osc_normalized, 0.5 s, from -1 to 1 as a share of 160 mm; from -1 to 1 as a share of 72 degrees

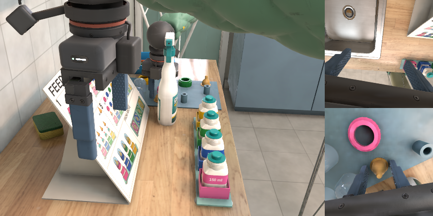R 694 -112 932, 0 0 -100, -98 18 0, 44. L 633 526 1207, 0 0 -100, 0 -100 0, 110. Base. Camera 492 874 1430, 17 -86 -48, -98 -20 2

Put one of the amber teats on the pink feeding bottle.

[-0.001, -0.003, -0.004, 0.000, 0.000, 0.000, 0.58, -0.002, 0.000, 0.001, 0.000, 0.000, 0.000, -1.00, 0.000, 0.000, 0.000]
